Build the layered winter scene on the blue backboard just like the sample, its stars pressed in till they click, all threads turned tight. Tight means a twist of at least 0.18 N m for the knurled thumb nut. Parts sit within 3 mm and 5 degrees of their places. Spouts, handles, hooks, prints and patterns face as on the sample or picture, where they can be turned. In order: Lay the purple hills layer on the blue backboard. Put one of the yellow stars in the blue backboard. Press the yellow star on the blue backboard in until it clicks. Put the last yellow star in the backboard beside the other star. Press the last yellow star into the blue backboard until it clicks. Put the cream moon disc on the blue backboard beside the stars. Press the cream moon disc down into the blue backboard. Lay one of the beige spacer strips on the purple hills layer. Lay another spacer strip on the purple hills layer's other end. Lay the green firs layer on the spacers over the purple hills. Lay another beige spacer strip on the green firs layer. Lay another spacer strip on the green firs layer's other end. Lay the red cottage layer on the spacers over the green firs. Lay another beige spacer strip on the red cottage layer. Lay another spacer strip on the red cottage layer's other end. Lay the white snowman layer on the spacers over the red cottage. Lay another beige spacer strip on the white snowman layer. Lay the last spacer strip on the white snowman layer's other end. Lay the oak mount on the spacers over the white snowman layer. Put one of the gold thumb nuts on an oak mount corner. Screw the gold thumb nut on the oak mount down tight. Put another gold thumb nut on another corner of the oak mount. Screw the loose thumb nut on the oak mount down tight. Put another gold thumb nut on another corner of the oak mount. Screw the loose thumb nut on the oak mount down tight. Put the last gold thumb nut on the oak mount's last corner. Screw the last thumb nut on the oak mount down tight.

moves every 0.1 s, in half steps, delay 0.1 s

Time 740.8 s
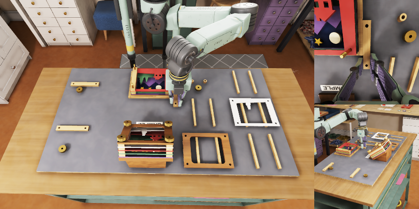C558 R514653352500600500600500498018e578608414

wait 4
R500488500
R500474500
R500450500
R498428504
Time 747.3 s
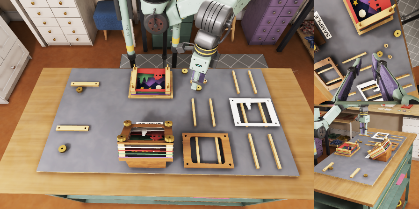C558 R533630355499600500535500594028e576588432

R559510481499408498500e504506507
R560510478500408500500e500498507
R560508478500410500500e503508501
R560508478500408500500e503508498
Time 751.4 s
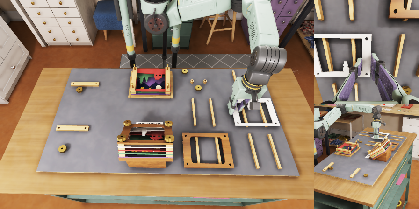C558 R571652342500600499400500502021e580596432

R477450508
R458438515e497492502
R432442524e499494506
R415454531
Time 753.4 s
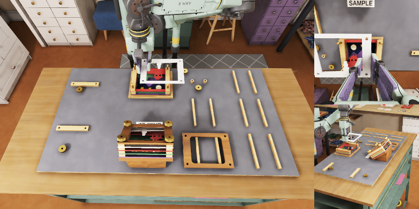C558 R482629375501600499400501502021e565586406

R463532512e483524454
R488526503
R498514501
R500504500
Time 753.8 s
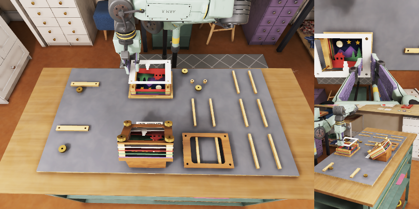C558 R473634378500600499400500502021e560589396

hold
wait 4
R500502500
R500504500
R500506500
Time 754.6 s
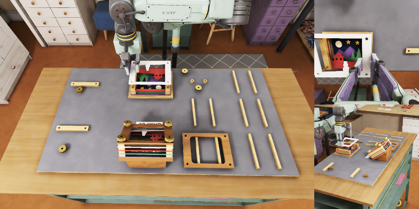C558 R473635378500600499400500502021e560589396

R500508500
R500510500
R500512500
R500512500
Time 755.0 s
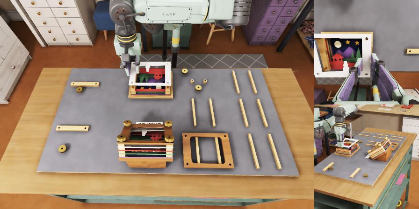C558 R473637378500600499400500502021e560589396

R500510500
R500510500
R500510500
R500510500
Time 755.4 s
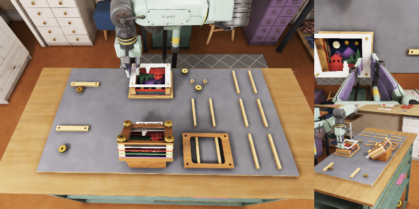C558 R473639378500600499400500502021e561590396

R500510500
R500510500
R500510500
R500510500
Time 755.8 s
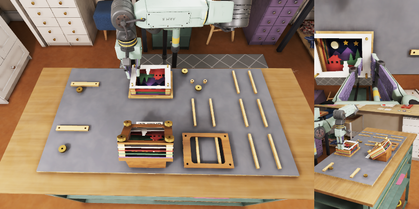C558 R473641378500600499400500502021e561591396

R500512500
R500508500
hold
R500500500
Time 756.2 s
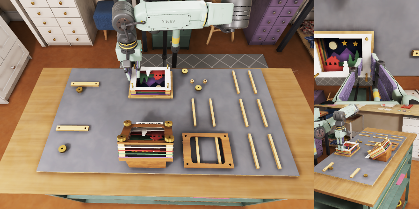C558 R473643378500600499400500502021e561592395

hold
hold
R500500500500500500511
hold
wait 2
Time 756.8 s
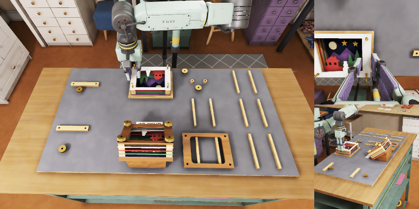C558 R473643378500600499400500502029e561592395

hold
hold
R499486498
R494468494500506500500
R479452478500520500500
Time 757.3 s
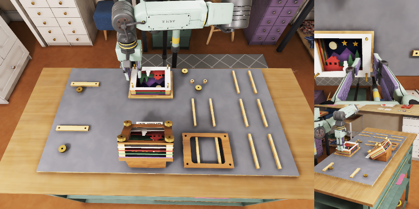C558 R473642378500600499400500502033e561591396

R459446458500536500495
R439460437500552500500e430504428
R424480425500564500500e418516417
R419500419500568500500e413524420
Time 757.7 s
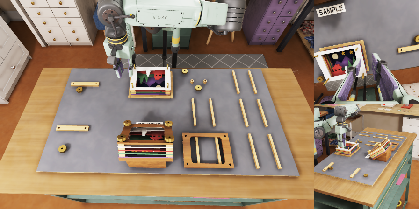C558 R464632370499600500404500527028e551590387

R417508418499572498500e409530425
R417512418497572499500
R416514416498572501500
R417514415498572501500
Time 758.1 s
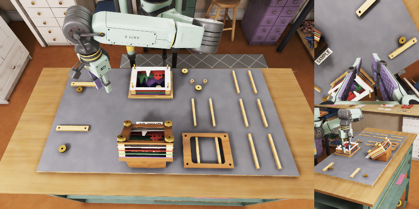C558 R447633353500600501429500571028e532595371

R418514417498572501500
R417518418498572501500
R421526420498568501500e408502483
R433536432497552502500e425500491
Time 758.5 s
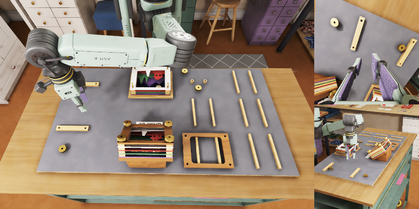C558 R429636335500600501475499597028e511601363

R449540447497534502500
R470542467497518502500
R489534486
R500518496
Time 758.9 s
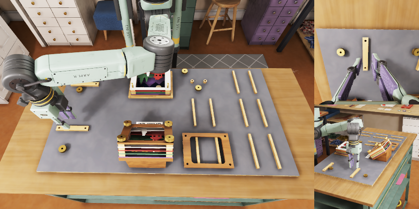C558 R417644325500600501502499600028e497603361

hold
hold
R500500500
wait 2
R500508500
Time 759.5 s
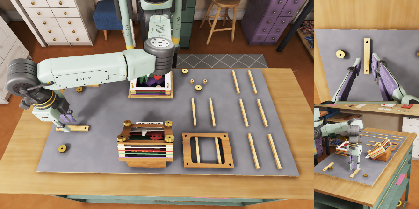C558 R417646324499600500502500600028e498604361

R500518500
R500528500
R500532500
R500526500
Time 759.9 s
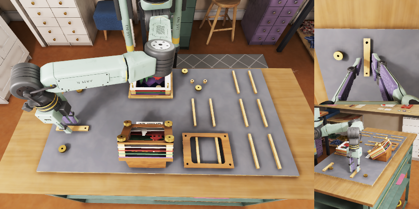C558 R417650324500600500502500600028e499605360

R500516500
R501508502
hold
hold
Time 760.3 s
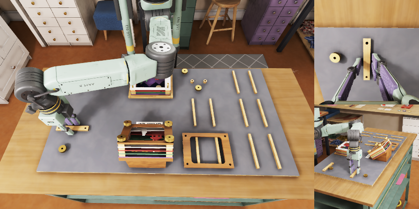C558 R417653324499600500502500600028e499607360

R500500500500500500484
hold
hold
hold
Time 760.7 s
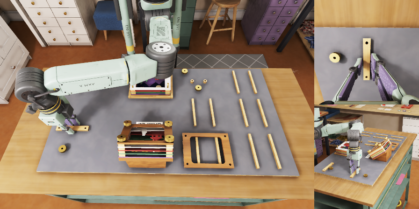C558 R417653324499600500502500600018e500607360

hold
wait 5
R502486503500498500500
R508472509500494500500
R530458528500480500500
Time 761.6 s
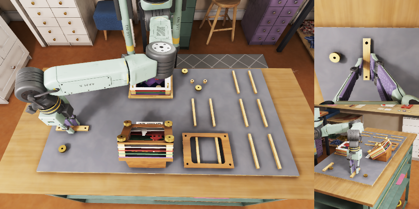C558 R418653324499600500502500600018e500607360

R552454548502462499500
R566456562502444499500
R574464571502432499500
R579472575502426499500
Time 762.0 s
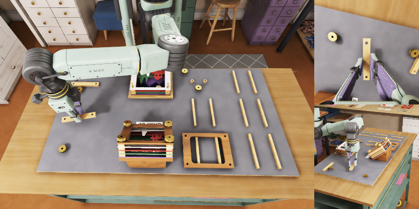C558 R427644333499600500476500597018e511601363

R579474575502426499500
R583476578502424499500
R584476579503424501500
R580476577503426501500e584472560
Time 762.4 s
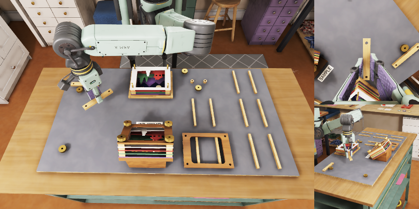C558 R444638349500600499430501571018e531593372

R580476577503426498500e578496552
R580478577503428498500e577498558
R578482574503434501500e574488571
R566488562502452499500e563486569
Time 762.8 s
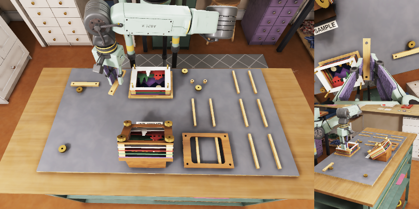C558 R461633365500600499403500526018e548590384

R550498549502474499500
R528508529502490499500
R513514513502496499500
R502510503
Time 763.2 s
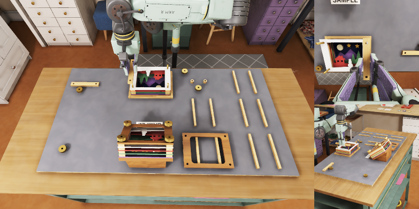C558 R472632375500600499400500503018e559589395

hold
hold
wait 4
R500502500
R500506500
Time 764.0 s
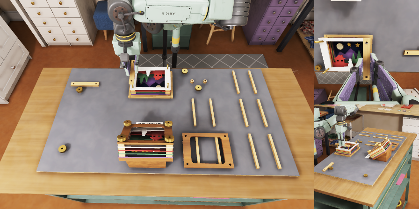C558 R473634375500600500400500502018e559589395

R500510500
R500510500
R500510500
R500510500
